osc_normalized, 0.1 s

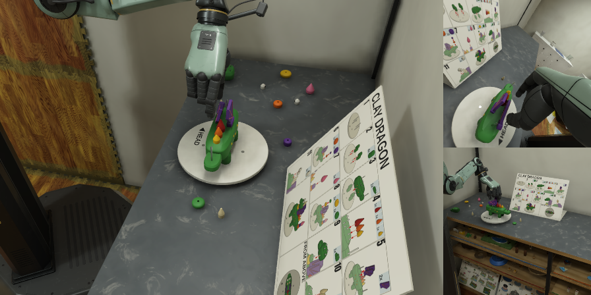R 477 -309 166, 0 0 -100, -55 -83 0, 32, tips 19 21 149, 20 91 150, 8 53 89, -13 48 80. Base. Camera 251 -992 715, 24 68 -69, 94 -34 -1

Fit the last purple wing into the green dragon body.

[0.018, 0.019, 0.011, -0.088, 0.002, 0.042, 0.41, -0.001, -0.011, 0.000, 0.001, 0.012, -0.006, 0.000, 0.000, 0.000, 0.000, 0.000, 0.000, 0.000, 0.000, 0.000]
